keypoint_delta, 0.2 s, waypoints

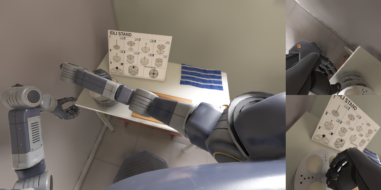R -231 556 425, 0 100 1, 50 -1 87, 27, tips 14 26 124, 21 67 125, 3 68 125, -12 60 121, -28 62 109. L -338 529 283, 35 61 71, 33 -79 52, 27, tips 15 -26 125, 21 -68 125, 4 -67 125, -12 -68 122, -28 -70 109. Base. Camera 710, 0 85 53, 100 0 0

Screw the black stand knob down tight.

R500500500526500485475500514t501496500i500505500m500504500r500508500l500508500 L501500500498503498501496503t500500500i500502500m500501499r500501499l500500500 B500501500
